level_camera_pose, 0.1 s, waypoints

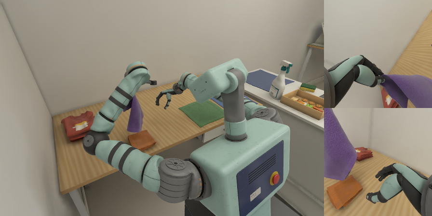R -25 561 883, -39 82 -42, -73 0 68, 46, tips 13 10 104, 18 68 105, 3 69 105. L -174 398 788, -31 91 28, 33 38 -86, 0, tips 13 -31 105, 17 -43 106, 4 -40 106. Base. Camera 1523, -2 55 84, 100 4 0
R494640471461582458427500568046t500500500i500500500m500500500 L456599447469591528533538414000t500500500i500500500m500500500 B500500500

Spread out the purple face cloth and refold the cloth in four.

R494640471461582459427499568046 L453599446451587509535529411000t504465480i498523487m501513492
